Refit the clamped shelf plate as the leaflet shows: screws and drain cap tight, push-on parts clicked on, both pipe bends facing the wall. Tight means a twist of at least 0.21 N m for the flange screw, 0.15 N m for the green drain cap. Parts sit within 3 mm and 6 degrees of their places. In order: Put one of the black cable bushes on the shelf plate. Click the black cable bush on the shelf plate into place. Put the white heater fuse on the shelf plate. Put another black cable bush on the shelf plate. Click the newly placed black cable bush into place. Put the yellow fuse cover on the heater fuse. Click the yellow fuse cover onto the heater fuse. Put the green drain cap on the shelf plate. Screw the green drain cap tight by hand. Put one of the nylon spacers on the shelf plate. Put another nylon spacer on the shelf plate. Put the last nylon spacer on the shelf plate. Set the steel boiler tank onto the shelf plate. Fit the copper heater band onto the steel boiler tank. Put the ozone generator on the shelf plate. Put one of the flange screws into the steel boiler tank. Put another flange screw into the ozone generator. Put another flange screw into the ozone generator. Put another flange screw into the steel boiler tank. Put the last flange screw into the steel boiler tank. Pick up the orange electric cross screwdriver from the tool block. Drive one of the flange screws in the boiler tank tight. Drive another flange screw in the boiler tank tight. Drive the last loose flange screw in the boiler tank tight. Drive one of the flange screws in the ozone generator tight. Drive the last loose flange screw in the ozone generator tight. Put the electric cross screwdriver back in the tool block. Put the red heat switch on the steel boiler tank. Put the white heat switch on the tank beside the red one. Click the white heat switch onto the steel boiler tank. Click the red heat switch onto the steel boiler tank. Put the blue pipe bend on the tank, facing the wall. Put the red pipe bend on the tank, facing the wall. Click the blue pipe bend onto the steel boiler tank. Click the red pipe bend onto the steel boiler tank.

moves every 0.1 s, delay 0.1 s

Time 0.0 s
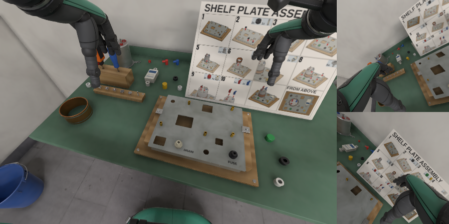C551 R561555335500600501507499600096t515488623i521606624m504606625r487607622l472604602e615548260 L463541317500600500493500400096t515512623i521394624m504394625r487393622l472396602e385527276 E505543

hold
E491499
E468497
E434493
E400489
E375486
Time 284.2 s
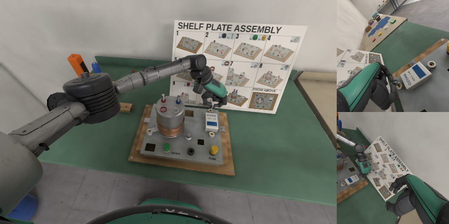C552 R593536319501600500478500598031t515524624i524570626m506570625r490540566l478539559e626533230 L542616352500600501401500513001t517466606i518443608m507456566r490458559l478459554e456557306 E508548

R494535512501499497500
R492543515501498496500
R491549516501498496500
R491551516501498496500
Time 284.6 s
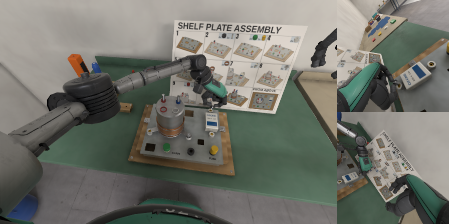C552 R591552325506600501476501597031t515524624i524570626m506570625r490540566l478539559e626534229 L542616352500600501401500513001t517466606i518443608m507456566r490458559l478459554e456557306 E508548

R491551516502497496500
R491551517502497496500
R491551517502498496500
R491551517502498496500
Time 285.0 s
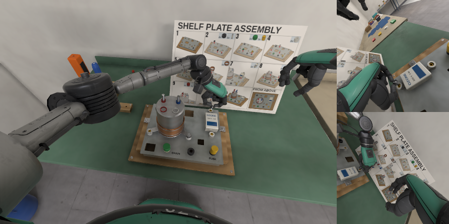C552 R587574332511599503472500596031t515524624i524570626m506570625r490540566l478539559e626540232 L542616352500600501401500513001t517466606i518443608m507456566r490458559l478459554e456557306 E508548

R491551517502498495500
R491551516502498495500e492521515
R491551516502498496500
R491551517502497496500
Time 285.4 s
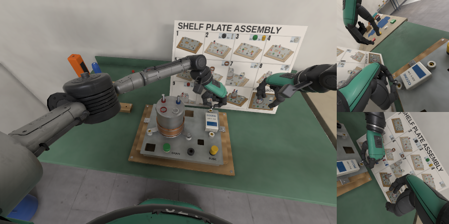C552 R583596339517598506469500595031t515524624i524570626m506570625r490540566l478539559e623550238 L542617352500600501401500513001t517466606i518443608m507456566r490458559l478459554e456557306 E508548

R491552517501497496500
R491550517502498496500
R492546514502499496500
R494540511502499497500
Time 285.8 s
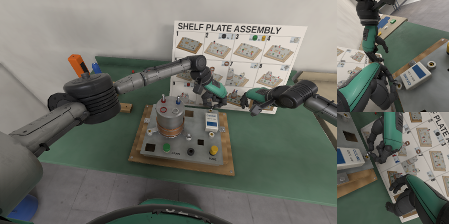C552 R580617346522597508465500594031t515524624i524570626m506570625r490540566l478539559e617561244 L542617352500600501401500513001t517466606i518443608m507456566r490458559l478459554e456557306 E508548

R497530506501499498500
R500520502
R500510500
hold
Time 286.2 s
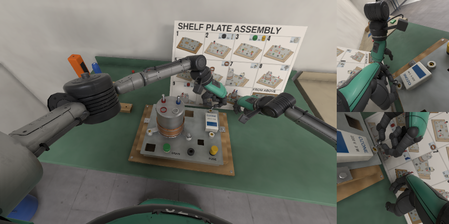C552 R579629349524597509464500593031t515524624i524570626m506570625r490540566l478539559e613567247 L542617352500600501401500513001t517466606i518443608m507456566r490458559l478459554e456557306 E508548

Lt501499500i501503498
hold
hold
Lt500498499i500503498
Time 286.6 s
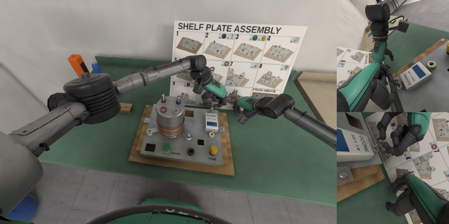C552 R579629349524597509465500594031t515524624i524570626m506570625r490540566l478539559e613567247 L542617352500600501401500513001t518466606i519444607m507456566r490458559l478459554e456557306 E508548

L500500500t500498499i500502500
L500503502499500499500t500497499i500502500
L500505504t500499501i500500502m500501508r500502507l501502506
Lt500497501i500502501
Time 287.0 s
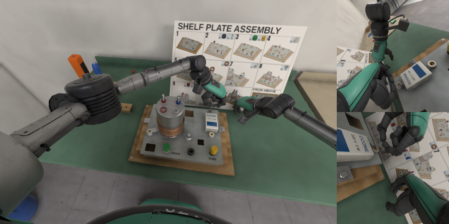C552 R579629349524597509465500594031t515524624i524570626m506570625r490540566l478539559e613567247 L542618353501600500401501513000t518463605i519447607m507456567r490458559l478459554e456557306 E508548

Lt499497501
Lt500500501i500498500
L499501499503500500500t500507502i499490500
L498502498506500499500t500508500
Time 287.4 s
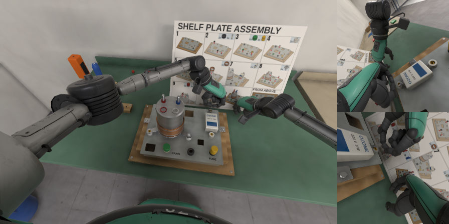C552 R579629349524597509465500594031t515524624i524570626m506570625r490540566l478539559e613567247 L542618353501600500401501513000t518462607i519446608m507457574r490460566l479461559e457558305 E508548

L497503496508500499500
L496503496510500499500
L497503496509500499500
L498502497507500499500
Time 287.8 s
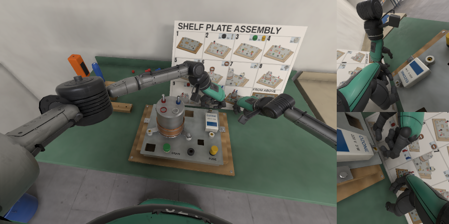C552 R579629349524597509465500594031t515524624i524570626m506570625r490540566l478539559e613567247 L541620353502599513401500513006t517469606i518438608m507457574r490460566l479461560e450559306 E508548

hold
L500500499
hold
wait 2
L500502499
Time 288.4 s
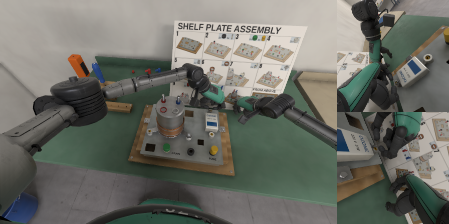C552 R579629349524597509465500594031t515524624i524570626m506570625r490540566l478539559e613567247 L541620352502599517401500513006t517469606i518438608m507457574r490460566l479461560e447559306 E508548

L500505499501499500500
L500507499
L500506499
L500504499
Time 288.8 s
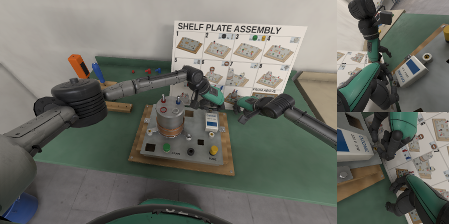C552 R579629349524597509465500594031t515524624i524570626m506570625r490540566l478539559e613567247 L541622352502598518401500512006t517469606i518438608m507457574r490460566l479461560e447560306 E508548

hold
hold
Lt500497500i500503500
Lt500495500i500505500
Li500505500
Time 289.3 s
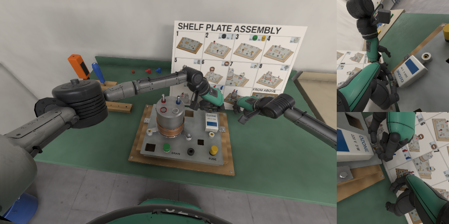C552 R579629349524597509465500594031t515524624i524570626m506570625r490540566l478539559e613567247 L541623352502598518401500512005t517468606i518438608m507457574r490460566l479461560e447561305 E508548

Lt500497500i501505500
Li501505500
Lt500499500i501505500
Lt500498500i500504500
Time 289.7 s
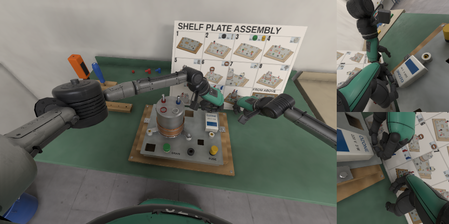C552 R579629349524597509465500594031t515524624i524570626m506570625r490540566l478539559e613567247 L541623352502598518401500512000t517464607i519445608m507457574r490460566l479461560e447561305 E508548

Lt500497500
Lt500496500
Lt500499499i500502499
Lt501497497i501505497m500500498r500499498l500499498
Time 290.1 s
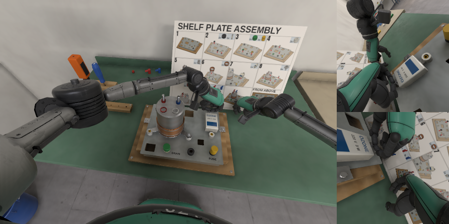C552 R579629349524597509465500594031t515524624i524570626m506570625r490540566l478539559e613567247 L541623352502598518401500512000t517462607i519448609m507457574r490460566l479461560e447561306 E508548

Lt501496497i501506496m500500497r500500497l501500497
Lt501495497m500500497r500500497l501500497
Lm500500497r500500497l501500497
Lm500500497r500500497
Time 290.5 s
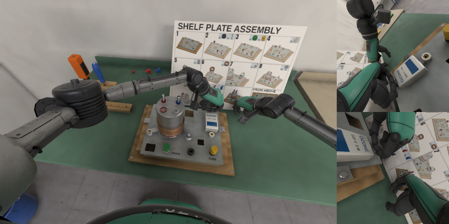C552 R579629349524597509465500594031t515524624i524570626m506570625r490540566l478539559e613567247 L541623352502598518401500512000t518462606i519449608m507457572r490460563l479461557e447561305 E508548

Lm500500497r500500497l500500498
Lm500500497r500500497l500500498
hold
Lm500500497r500499497l500499498
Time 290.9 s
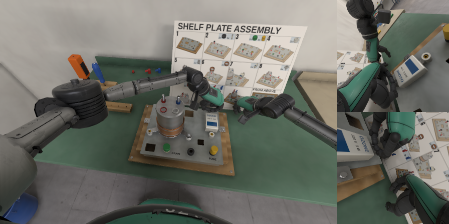C552 R579629349524597509465500594031t515524624i524570626m506570625r490540566l478539559e613567247 L541623352502598518401500512000t518462606i519449608m507457567r490460559l479461553e447561305 E508548

hold
Lm500500497
L500499500m500499498r499499499l500499499
L500496500
L500493501
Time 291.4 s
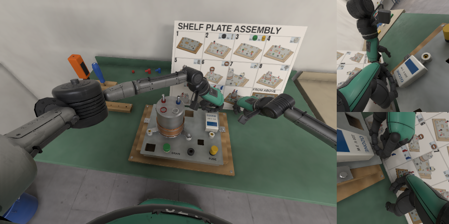C552 R579629349524597509465500594031t515524624i524570626m506570625r490540566l478539559e613567247 L541623352502598518401500512000t518462606i519449608m507456564r490459557l479459552e447561305 E508548

L500491501m499499499r500498499l500499499
L500490500
L500490500
L500492501
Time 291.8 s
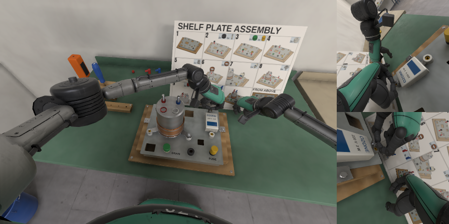C552 R579629349524597509465500594031t515524624i524570626m506570625r490540566l478539559e613567247 L541620352502598518401500512000t518462606i519449608m506455563r490457556l478458551e447559306 E508548

L500495500
hold
hold
hold
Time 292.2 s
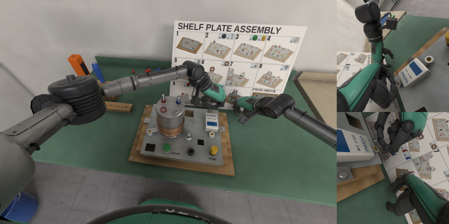C552 R579629349524597509465500594031t515524624i524570626m506570625r490540566l478539559e613567247 L541617352502598518401500512000t518462606i519449608m506455562r490457556l478458550e446558306 E508548

R501489496500500501500
R504476492499501502500 L500498500
R506463489499502503500 L501492498499500500500
R507455487499502503500 L504487493498499500500
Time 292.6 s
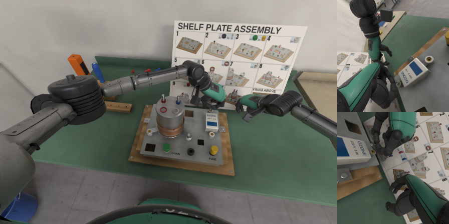C552 R580623346522597509465500594031t515524624i524570626m506570625r490540566l478539559e615565246 L541617352502598518401500512000t518462606i519449608m506455562r490457556l478458550e446558306 E508548

R508451484499502504500 L510492483495497500500e503494502
R509449484498502504500 L517500472492495501500
R509447484498502504500 L524505462489494501500
R509447484498502504500 L527508457487493501500
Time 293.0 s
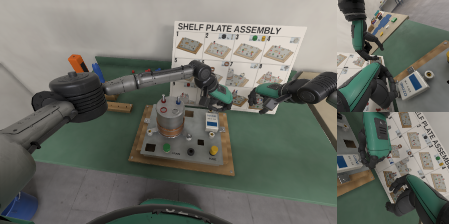C552 R583602340518598507468499595031t515524624i524570626m506570625r490540566l478539559e621555240 L547615343501600509400500507000t518462606i519449608m506455562r490457556l478458550e448557307 E508548

R508447484498503504500 L528508455486493500500
R508447484498503504500 L527508455486493500500
R508447484499502505500 L526510455486493500500e517509493
R509447484499502505500 L526514457487492499500e517510492
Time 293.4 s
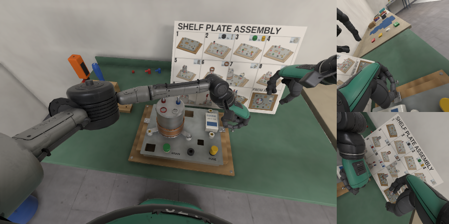C552 R586580333513599504472500596031t515524624i524570626m506570625r490540566l478539559e625544234 L558619324500599489400500497000t518462606i519449608m506455562r490457556l478458550e455561305 E508548

R509447484498502504500 L525522460487492499500
R508447484498502504500 L522528464487493499500
R508447484499502504500 L517528470488494498500
R509448484499502504500 L513525478491495498500
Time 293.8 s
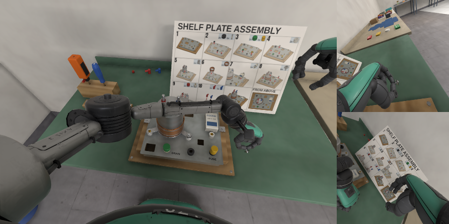C552 R589558326507600502474500597031t515524624i524570626m506570625r490540566l478539559e626536229 L569629307504595470401499486000t518462606i519449608m506455562r490457556l478458550e463567300 E508548

R508453485499502504500 L508519486494496499500
R506460488499502504500 L505514493497498499500
R504470491 L502512497
R503480494499501502500 L500510499
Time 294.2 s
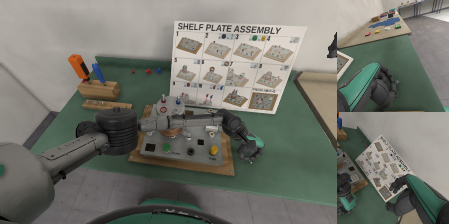C552 R593540320502600501477499597031t515524624i524570626m506570625r490540566l478539559e626533229 L572637301507593463402500482000t518462606i519449608m506455562r490457556l478458550e467572295 E508548

R502490497
L500501500t499496498i501506496
hold
hold
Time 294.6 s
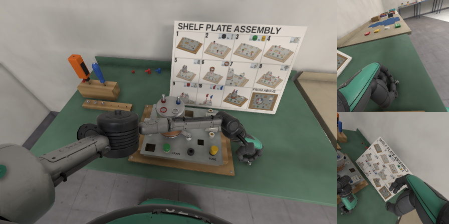C552 R593536319500600500478500598031t515524624i524570626m506570625r490540566l478539559e626533230 L572639301507593463402500482000t517462606i519449608m506455562r490457556l478458550e467574293 E508548

Lt500497499i501505497
Lt500499500i500502499
Lt500501500i500499500
Lt500502500
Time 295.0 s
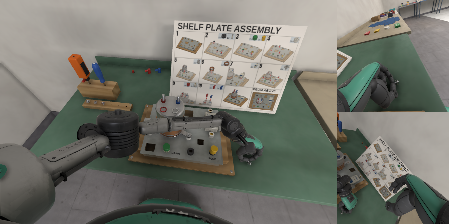C552 R593536319500600500478500598031t515524624i524570626m506570625r490540566l478539559e626533230 L572639301507593463402500482000t517462606i519449608m506455562r490457556l478458550e468574293 E508548

Lt500502500i500498500
Lt500504500i499493500m500500502r500501502l500501501
Lt500509500i498488500m500501505r500502504l500501503
Lt500509501i499489500m500500506r500503505l501502506
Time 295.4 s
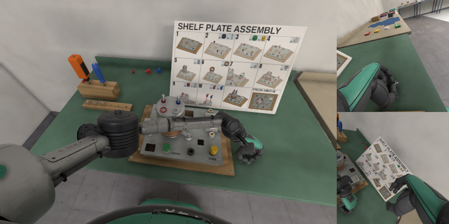C552 R593536319500600500478500598031t515524624i524570626m506570625r490540566l478539559e626533230 L572639301507593463402500482001t517466606i519444608m506455564r490457557l478459551e468574293 E508548

Lt500505500m500501507r500501506l500501504
Lt500501500m500500506
Lm500501505r500499503l500500502
Lr500500502
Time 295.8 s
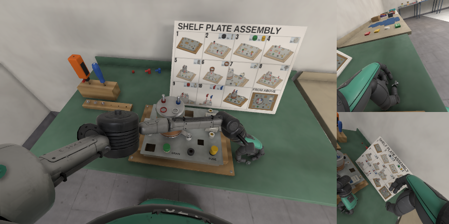C552 R593536319500600500478500598031t515524624i524570626m506570625r490540566l478539559e626533230 L572639301507593463402500482012t517472607i518435608m506456572r490459563l478460556e468574293 E508548

L500499500r500500502
L500495500503500501500l501500502
L500490499507500502500r500501501
L500487499511500502500
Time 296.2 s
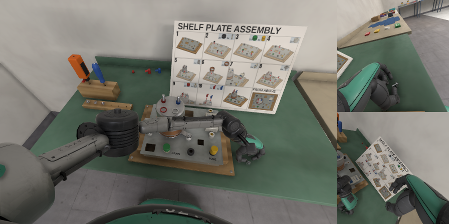C552 R593536319500600500478500598031t515524624i524570626m506570625r490540566l478539559e626533230 L572637301506594466402500482011t517472606i518435608m506457574r490459565l479460558e467573294 E508548

L500485500513500502500l500501501
L499485502513500502500
L499486503512500502500e498493506
L500489503510500502500e499497503
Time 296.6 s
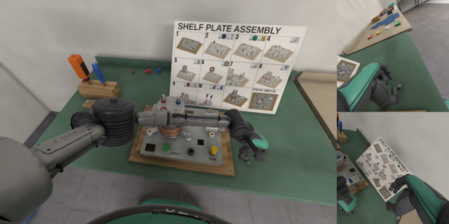C552 R593536319500600500478500598031t515524624i524570626m506570625r490540566l478539559e626533230 L572631302503599483402500482011t517472606i518435608m506457574r490460566l479461560e465568298 E508548

Re500498499 L500492502507500501500e500497502
L500495501503500501500
hold
hold
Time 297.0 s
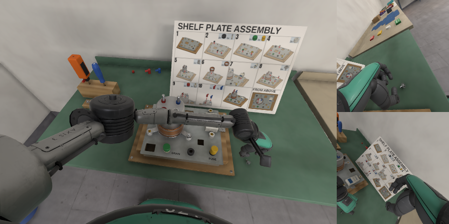C552 R593536319500600500478500598031t515524624i524570626m506570625r490540566l478539559e626533230 L572629303501600492402499482011t517472606i518434608m506457574r490460566l478461560e465566299 E508548

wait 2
Rt499496501i499505501m500496498
Rt499485502i497517502m499484487
Rt500474501i495528500m499474468
Rt500471498i493528497m500481462
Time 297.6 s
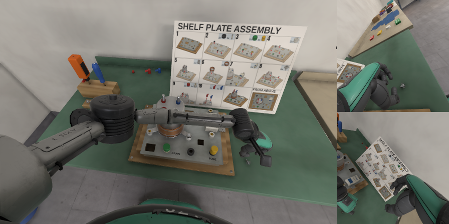C552 R593536319500600500478500598041t514514626i522582628m505558616r490540566l478539559e626533230 L572629303501600491402499482011t517472606i518435608m506457574r490460566l478461560e465566299 E508548

Rt501479496i494518496m501492470
Rm501499482
Rm501499491
Rm500500495
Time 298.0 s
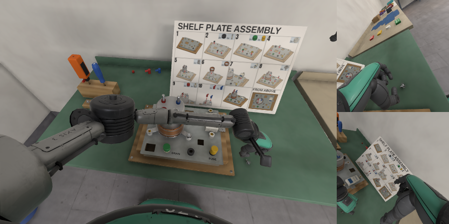C552 R593536319500600500478500598071t515489623i515605624m506544577r490540566l478539559e626533230 L572629303501600491402499482011t517472606i518435608m506457574r490460566l478461560e465566299 E508548

hold
hold
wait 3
R497507498500497497500t500509502i500497501 L497494510502497500500t500503500i499497499
R495515497501493495500t500515502i500492502 L493487521503495500500
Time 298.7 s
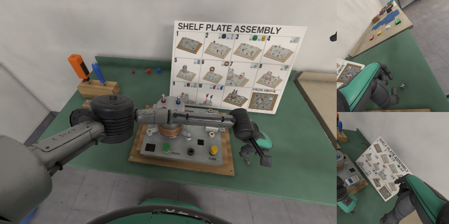C552 R593536319501600500478500597072t515488623i515605624m506544574r490540566l478539559e626533230 L572629304501600491402499481011t517472606i518434608m506457574r490460566l478461560e465566299 E508548

R493524495502489493500t500516499i500489502 L490480531504492501500
R491529494503487491500t500512493i500488499 L488476538506490502500i500499500
R490533492504486490500t500511486i500490494 L484475542507489502500
R490534492505485490500t501510485i500490489 L479476543507488502500
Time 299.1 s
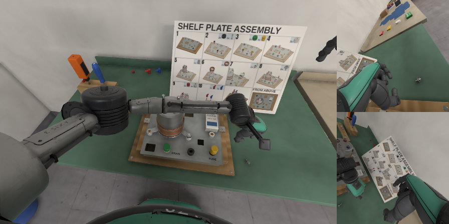C552 R590547317512599505462500592045t516508620i515590625m506544574r490540566l478539559e627529223 L567620318500600499405499469016t517475606i517431607m506457574r490460566l478461560e462563302 E508548

R490534492505484490500t501510489i501489484 L472481542507488503500e480485511
R490534492506484490500t501512495i501489488 L466486539507488503500e476486510
R491535492506485491500t500508498i501490494 L460492536506488503500
R491535492507485492500t500504499i501491498 L457495534506488503500
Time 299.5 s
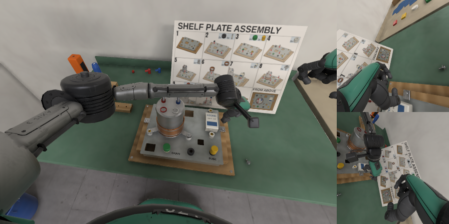C552 R587562314524596517442501581023t517522607i516576608m506544574r490540566l478539559e625521212 L554612335495600509412500453016t517475606i517431607m506457574r490460566l478461560e453557306 E508548

R491536492507485492500i501495500 L456498533506488504500
R491535492508485492500t500499500i500496500 L456498532506489505500
R491535492508485492500t500499500 L456498532505489505500e475493502
R492535491509485493500t500501500i500499500 L456499532505489505500e476492501
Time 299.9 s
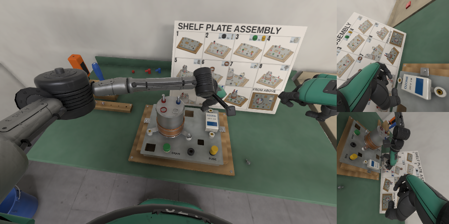C552 R583577311529590533425500566018t517523606i517568608m506544574r490540566l478539559e623516207 L535611349488598515421500438016t517475606i517431607m506457574r490460566l478461560e441555308 E508548

R492536491509484493500i500497499m500500499r500500499 L456499532505489505500e478493500
R492535491509484494500i500500499m500500501r500501500 L457498531505488505500e481493499
R492536491510485495500t500501500i500499500m500500501r500501500 L460498528505489504500
R493536492510485495500t501502500i500501500r500500501 L466498525504491504500
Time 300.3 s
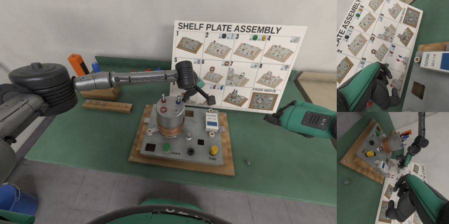C552 R579591308528581551412500547016t517525606i517567607m506544574r490541566l478539559e623515206 L516610362478596519433500426016t517475606i517431607m506457574r490460566l478461560e432552308 E508548

R493536492510485495500 L475499519503494504500
R493536492510485496500 L483499513502496503500
R493536491511484496500 L492499506
R492537490511484497500 L498499502500499500500
